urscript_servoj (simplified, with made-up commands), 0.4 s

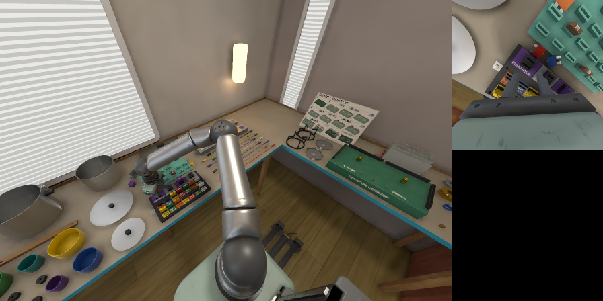R joints 38 67 69 108 -79 61 22, 552 90 73, 11 1 -99, 69 -72 7, 38. Torso joints 536. Base. Camera -4 96 772, 56 -47 -68, -65 -76 0
servoj([0.6550, 1.1750, 1.2076, 1.8894, -1.3814, 1.0636, 0.3806])
rq_move(166)
set_torso([0.536])
set_base([0.000, 0.000, 0.0000])

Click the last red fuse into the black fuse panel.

servoj([0.5645, 1.2074, 1.1375, 1.7492, -1.4448, 0.9987, 0.9348])
